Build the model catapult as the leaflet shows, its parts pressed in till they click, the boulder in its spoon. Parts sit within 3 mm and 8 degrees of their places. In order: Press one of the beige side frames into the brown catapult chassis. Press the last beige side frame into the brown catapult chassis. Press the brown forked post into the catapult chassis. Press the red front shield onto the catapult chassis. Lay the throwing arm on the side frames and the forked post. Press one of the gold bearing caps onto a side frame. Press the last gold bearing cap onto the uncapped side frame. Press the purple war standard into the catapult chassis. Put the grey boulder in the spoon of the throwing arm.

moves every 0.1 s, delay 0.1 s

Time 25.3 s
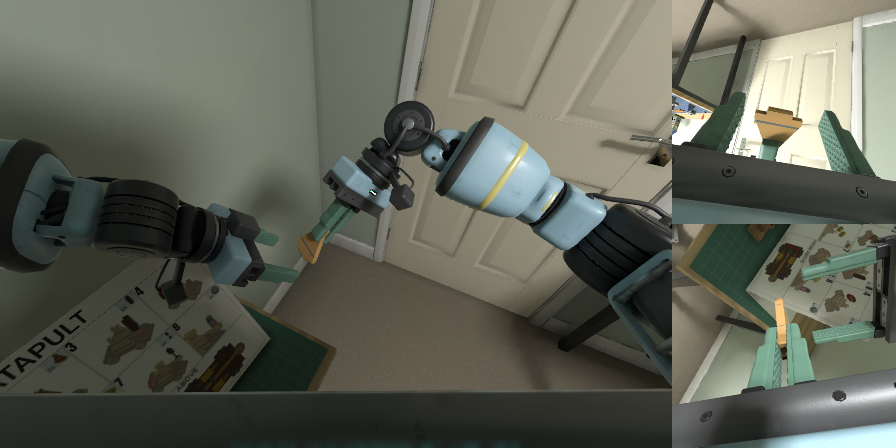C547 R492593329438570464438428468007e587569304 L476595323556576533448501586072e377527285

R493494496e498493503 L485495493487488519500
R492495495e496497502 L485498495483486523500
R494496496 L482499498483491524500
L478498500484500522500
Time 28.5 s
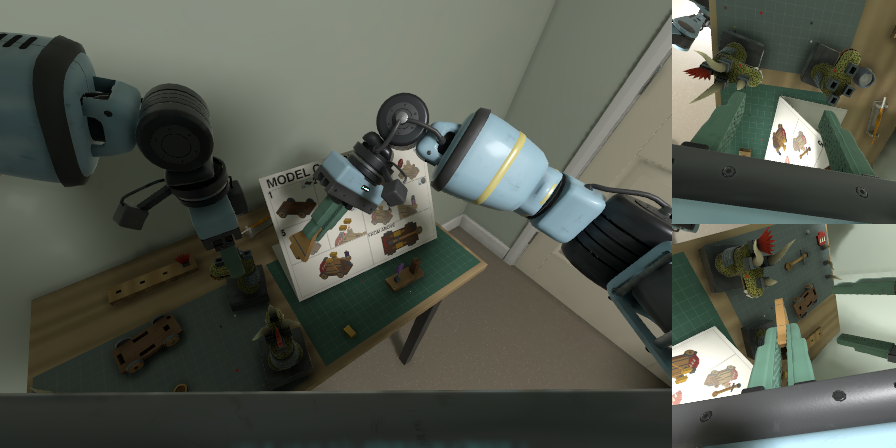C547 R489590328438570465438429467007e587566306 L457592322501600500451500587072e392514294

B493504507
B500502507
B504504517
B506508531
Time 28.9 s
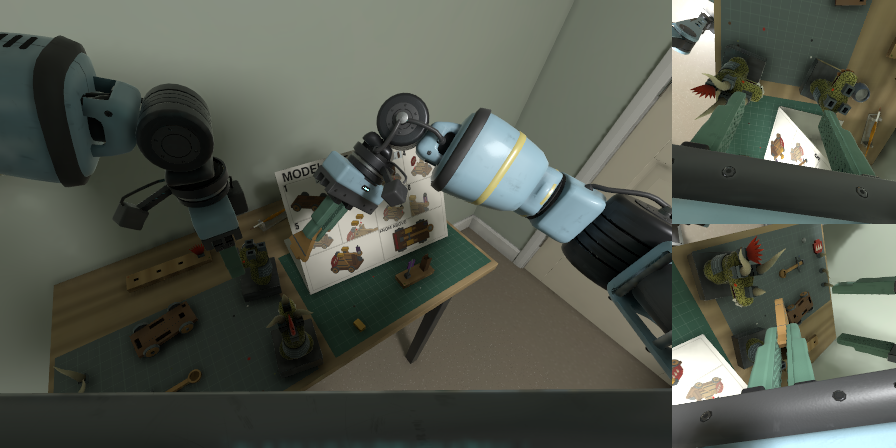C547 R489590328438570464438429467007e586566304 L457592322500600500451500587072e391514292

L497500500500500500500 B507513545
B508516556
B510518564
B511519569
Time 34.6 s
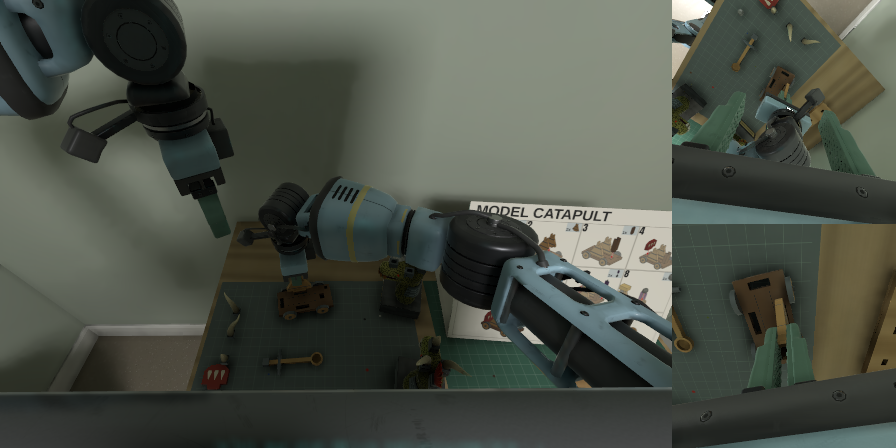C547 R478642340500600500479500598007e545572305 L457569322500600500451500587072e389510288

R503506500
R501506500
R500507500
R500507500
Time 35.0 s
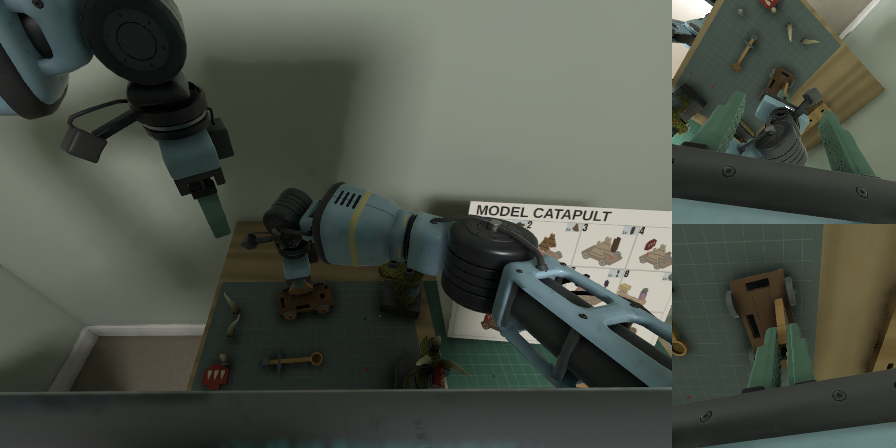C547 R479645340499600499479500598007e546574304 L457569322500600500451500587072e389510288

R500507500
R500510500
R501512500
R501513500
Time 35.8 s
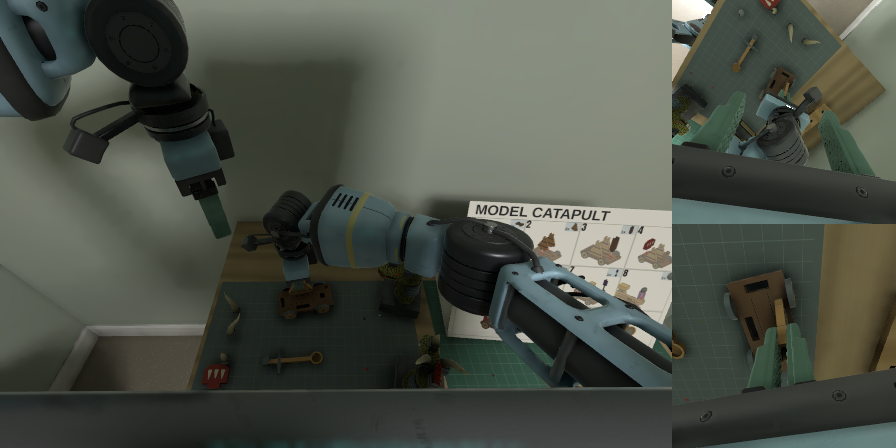C547 R478646340499600500479500598007e545574304 L457570322500600500451500587072e389510289

hold
hold
hold
R500500500499500500510
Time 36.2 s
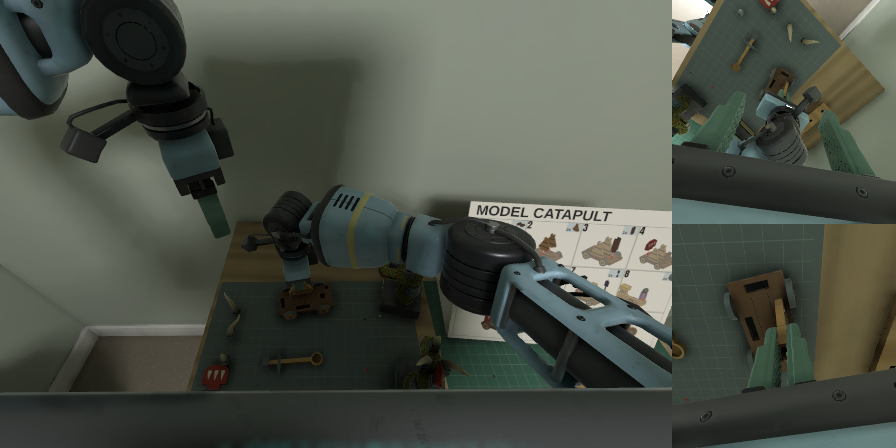C547 R479646340499600500479500598007e545574304 L457569322500600500451500587072e389510288

R500499500500500500508
hold
R500498500
R500492500e503500501
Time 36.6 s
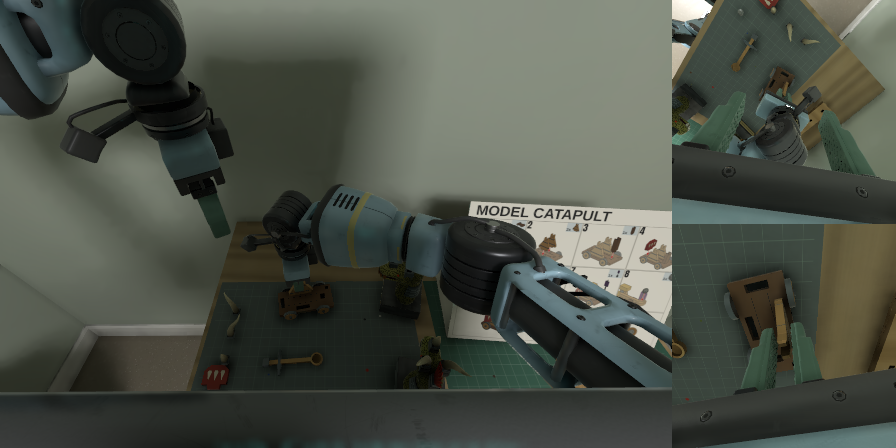C547 R479645339499600500479500598015e545574304 L457569322500600500451500587072e389510288

R500483500
R502474500
R504467500
R511469499
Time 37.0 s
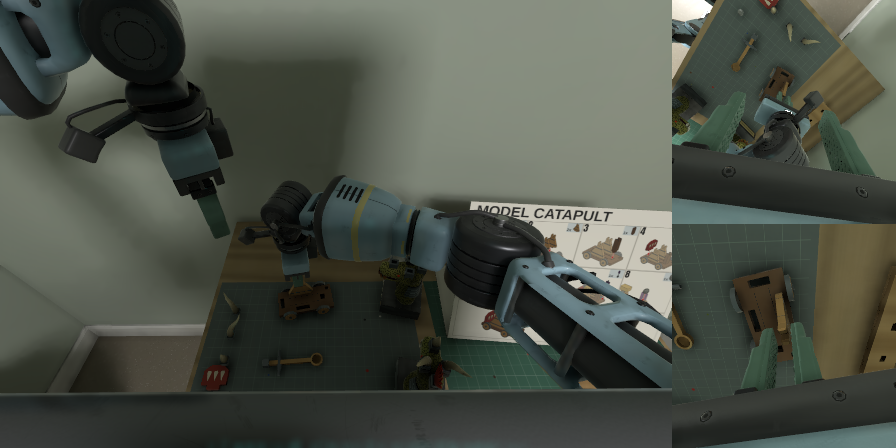C547 R479638339499600500479500598015e548571305 L457569322500600500451500587072e389509288

R518472500
R524472500
R526472500
R524475500
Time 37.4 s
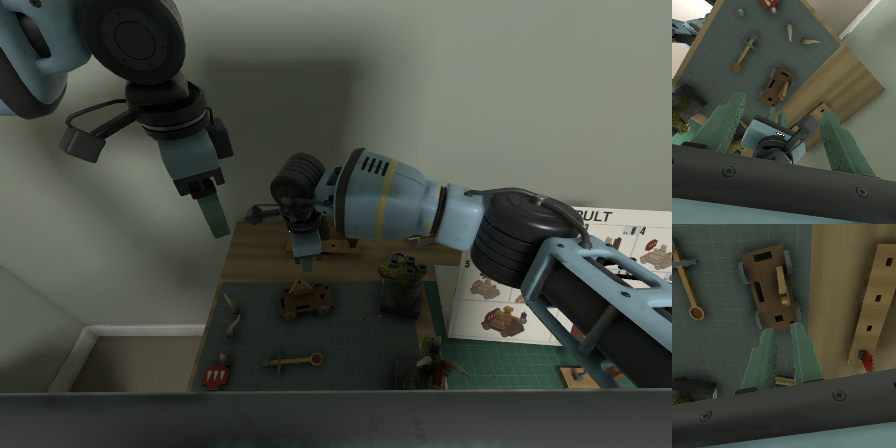C547 R486625339499600500479500598015e557565308 L457569322500600500451500587072e389510288

R520480500499500499500
R514485500
R510490500
R505495500
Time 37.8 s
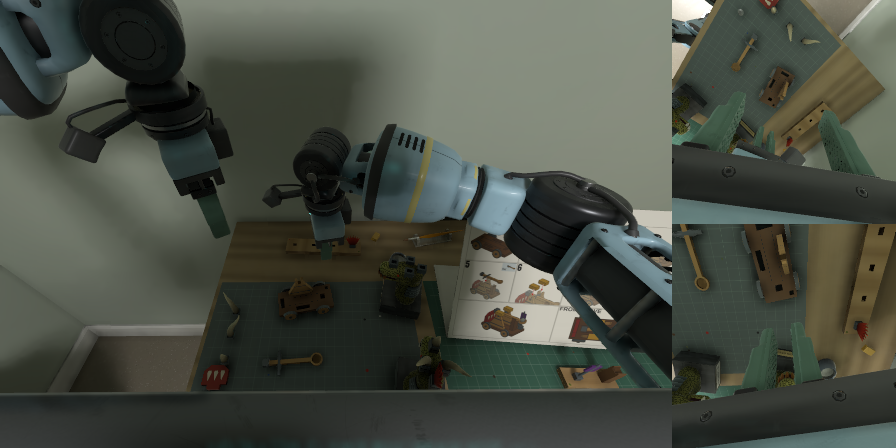C547 R495615339499600499479500598015e566561310 L457569322500600500451500587072e389510288

hold
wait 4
R500501500
hold
hold
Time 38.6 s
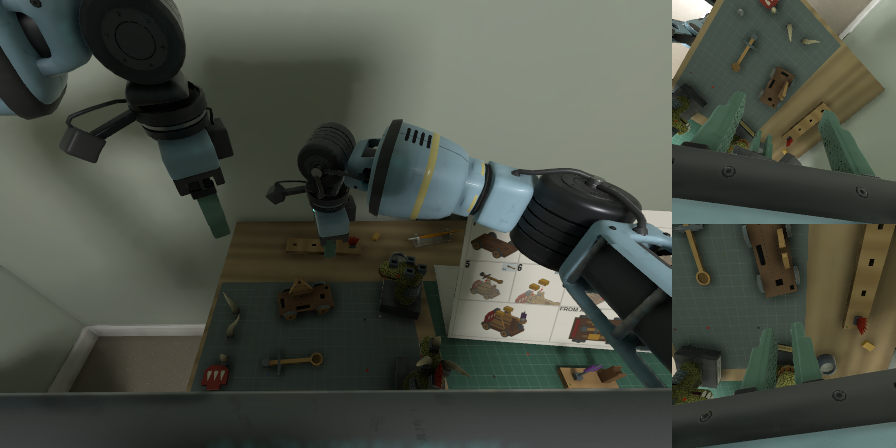C547 R496614339500600499480501598015e567560310 L457569322500600500451500587072e389510288

hold
B499499497
B498497488
B497495476
B496493464
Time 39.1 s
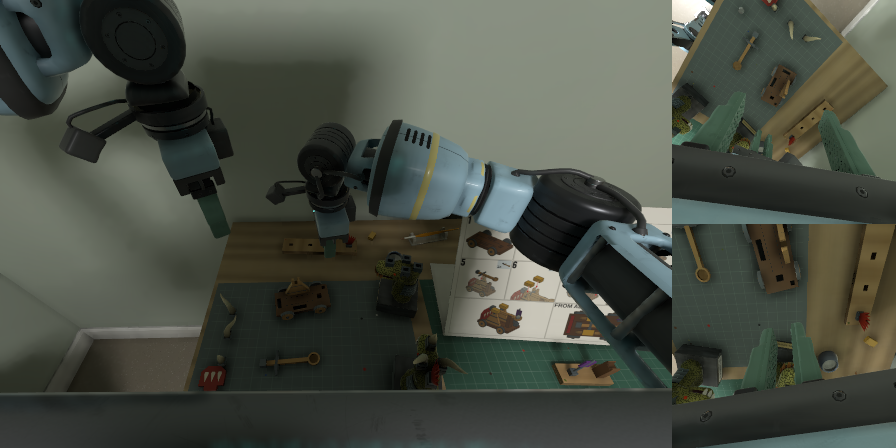C547 R496614339500600499480501598015e566560310 L457569322500600500451500587072e388510287

B494491453
B493489443
B492488435
B491487430
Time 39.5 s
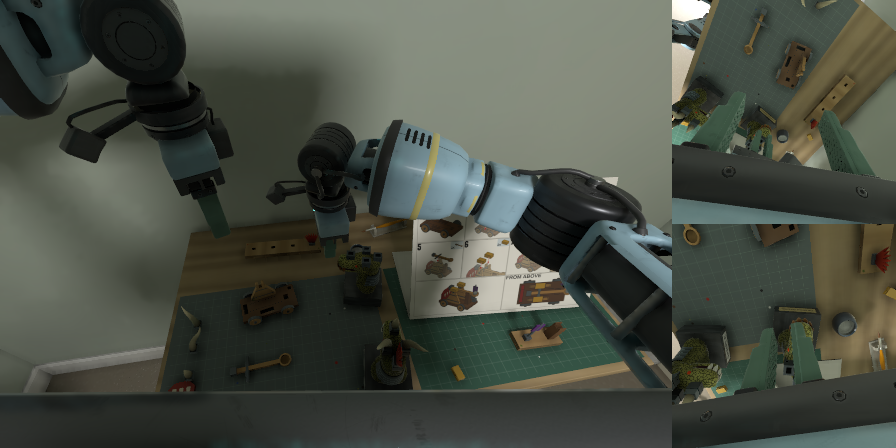C547 R496614339500600499480501598015e564561312 L457569322500600500451500587072e387510285

B490486427
B490486425
B490486426
B490487429
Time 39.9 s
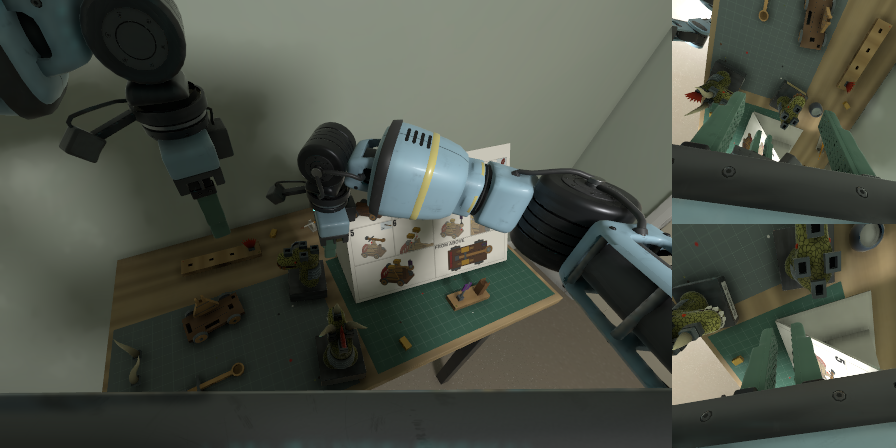C547 R496614339499600499480501598015e564561312 L457569322500600500451500587072e386510285

B491488434
B493489440
B494490449
B495492460
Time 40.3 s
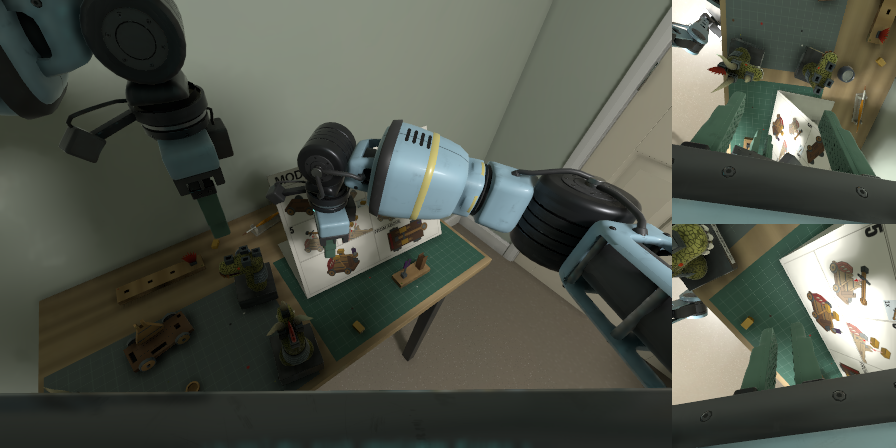C547 R496614339499600499480501598015e565561311 L457569322500600500451500587072e387510286

B496495472
B498497484
B501498494
B509497495
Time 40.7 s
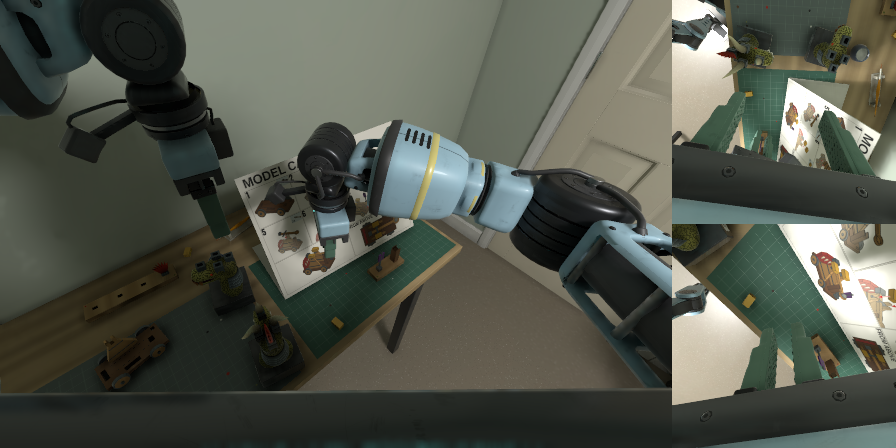C547 R496614340499600499479501598015e567561310 L457569322500600500451500587072e389510288

R500501501 B520493490
B532487483
B542483477
B550480472
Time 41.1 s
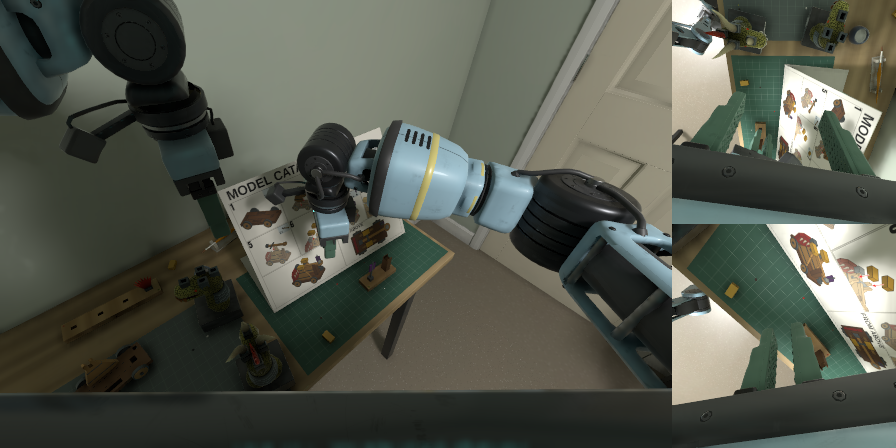C547 R496614340500600500480500598015e566561309 L457569322500600500451500587072e388510285

B555477469
B557476468
B557476469
B554477470
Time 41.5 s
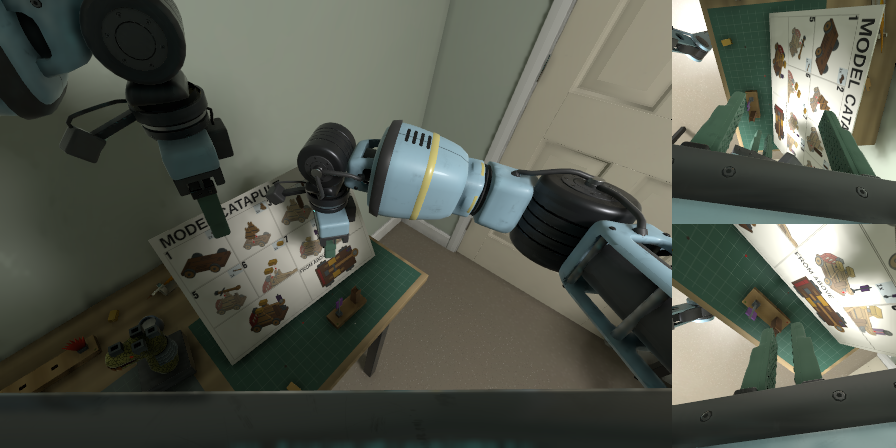C547 R496614339500600499480501598015e565561307 L457569322500600500451500587072e387510283

B550479472
B543483476
B534487481
B523491487
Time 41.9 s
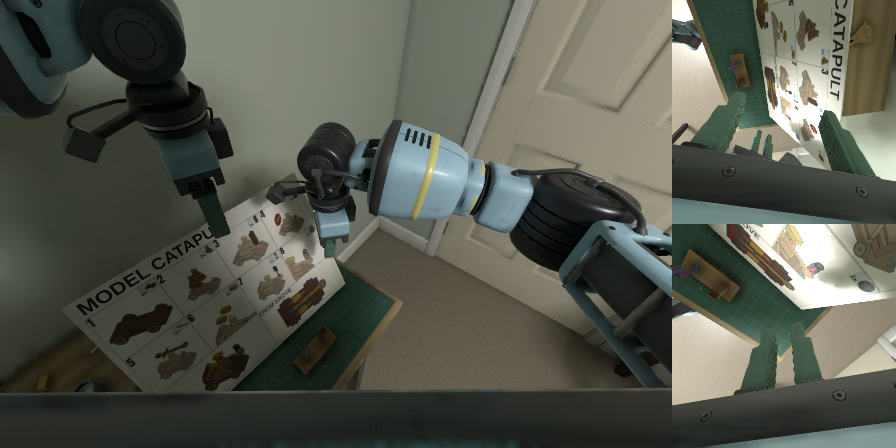C547 R496614339499600499480501598015e565560307 L457569322500600500451500587072e387509284

B511495493
hold
hold
hold
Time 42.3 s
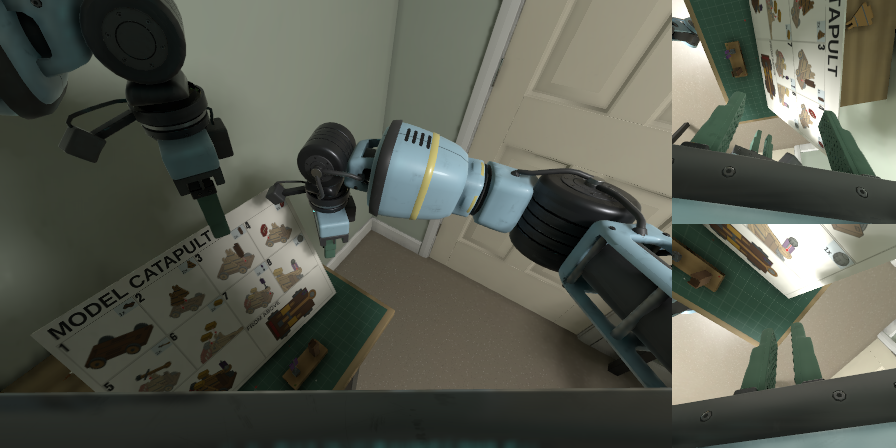C547 R496614339499600499480501598015e567561310 L457569322500600500451500587072e389510288

hold
hold
hold
hold
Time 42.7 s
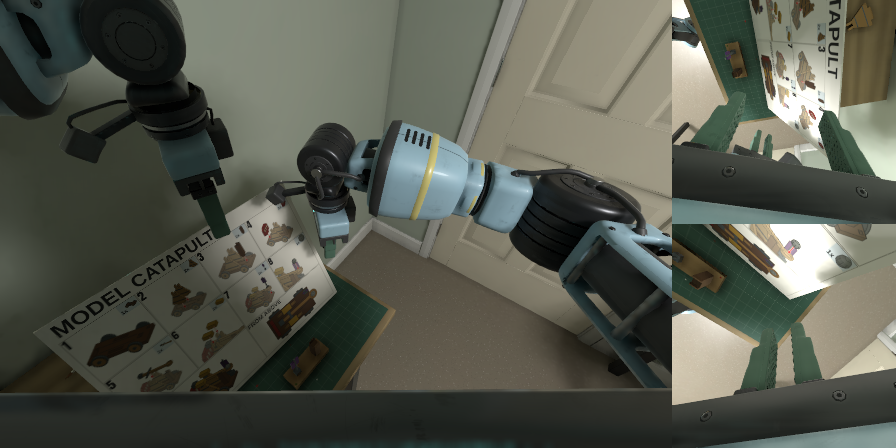C547 R496614339500600499480501598015e567561309 L457569322500600500451500587072e389510288

hold
hold
L500500501500499500500
L497501502500496500500
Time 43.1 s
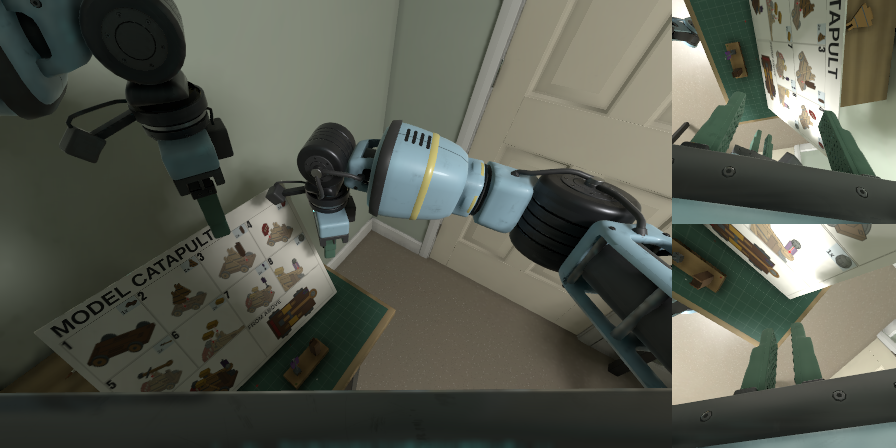C547 R496614339500600499480501598015e567561310 L457569322500600500451500587072e389510288

L492503503501491499500
L487506505501483498500
L482508507502477498500
L477510510503471498500e484504488
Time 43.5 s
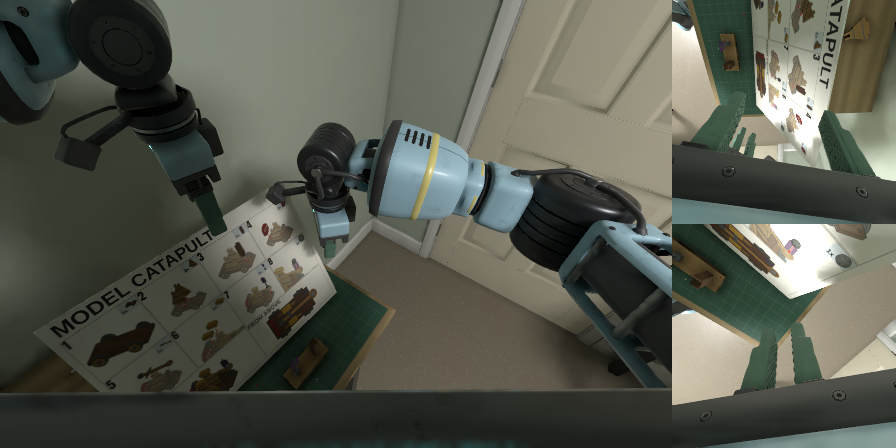C547 R496614339500600499480501598015e567561310 L453571324502600501435500576072e386511286

L473511512503467498500e483504486
L471513513504465498500e483506486
L470515514505464498500e484508487
L468519516505465499500e486509489
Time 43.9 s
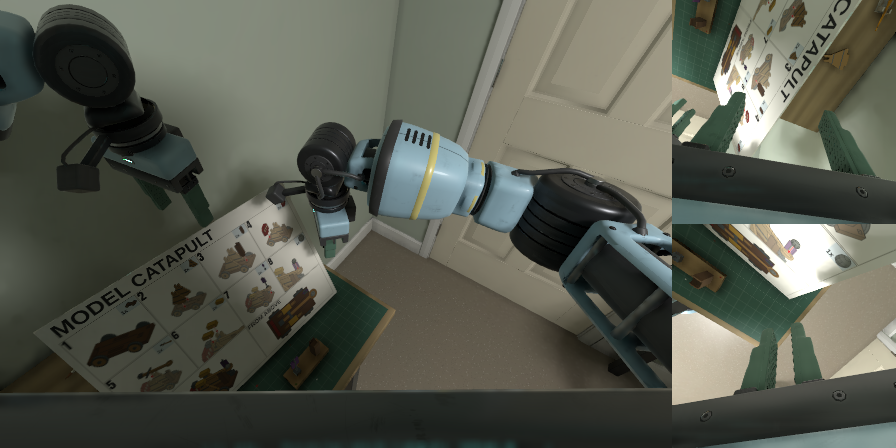C547 R496614339500600499480501598015e567560310 L441576329503600508406500535072e379513281

L465522519506466499500e488511491
L465528523507468500500e490513494
L465536524508470501500e493515499
L468542522507471502500
